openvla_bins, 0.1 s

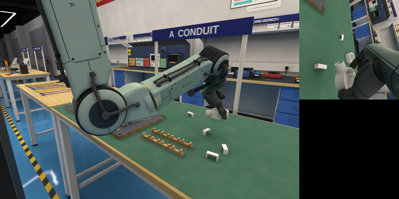R 278 48 664, 51 81 27, -4 -29 95, 36, tips 20 18 149, 20 93 150, 8 53 76, -13 51 67. Camera 337, -1 -96 -27

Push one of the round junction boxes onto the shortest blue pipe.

114 124 144 129 113 123 46 128 128 128 128 128 128 128 128 128 128 128 128
